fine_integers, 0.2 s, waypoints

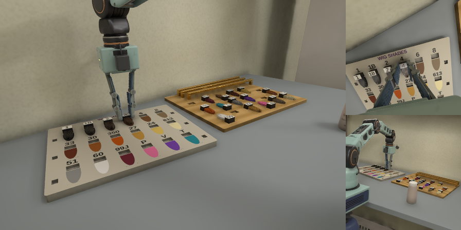R 699 162 42, 2 0 -100, -20 -98 0, 23. Base. Camera 156 405 275, 73 -56 -40, -62 -78 -4
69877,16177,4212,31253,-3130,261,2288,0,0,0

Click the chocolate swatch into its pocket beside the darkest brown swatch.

69883,16179,4212,31252,-3134,236,3609,0,1,0
